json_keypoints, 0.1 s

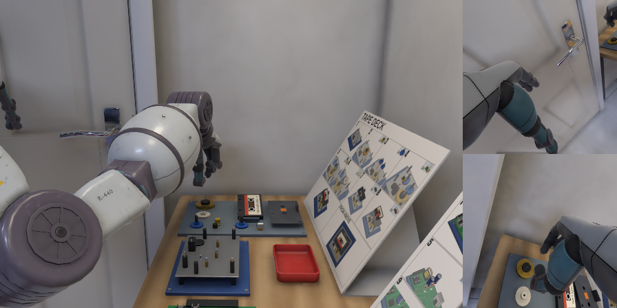R 673 -483 885, 9 1 -100, 100 -1 9, 14, tips 24 33 133, 26 81 135, 9 54 93. L 412 -63 1054, 0 0 -100, -100 0 0, 119, tips 21 13 152, 30 -130 154, 6 -130 154. Camera -201 -844 1215, 92 30 -26, 31 -95 -1
{"right": {"points": [662.0, -483.7, 1004.7, 655.9, -482.8, 883.7, 689.6, -483.2, 886.7], "thumb": [24.0, 33.5, 133.2], "index": [25.8, 81.3, 135.2], "middle": [8.8, 54.0, 93.0]}, "left": {"points": [411.3, -63.1, 1174.3, 342.2, -62.9, 1054.0, 481.2, -62.9, 1054.5], "thumb": [21.4, 13.5, 151.9], "index": [29.9, -129.6, 153.6], "middle": [5.8, -130.1, 154.5]}}

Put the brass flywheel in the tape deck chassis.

{"right": {"points": [666.3, -481.5, 993.7, 661.4, -480.8, 872.7, 693.6, -481.1, 875.7], "thumb": [24.0, 35.5, 133.2], "index": [25.4, 81.1, 135.1], "middle": [8.8, 54.0, 92.9]}, "left": {"points": [411.2, -63.0, 1174.2, 342.1, -62.9, 1054.0, 481.1, -63.0, 1054.4]}}
